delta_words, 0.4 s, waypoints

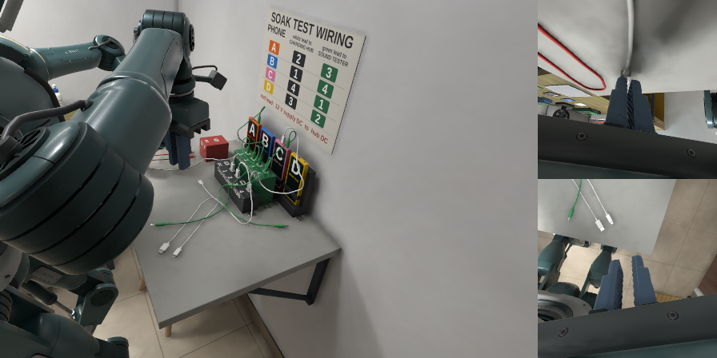R -123 295 476, 4 100 6, 84 0 -54, 13. L -381 583 888, -64 77 3, -9 -4 -99, 3. Base. Camera 606, 8 55 83, 99 -14 0

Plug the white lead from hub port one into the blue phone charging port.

R away 1 L down 1 away 1 tipaway 2 close 3 B500500500
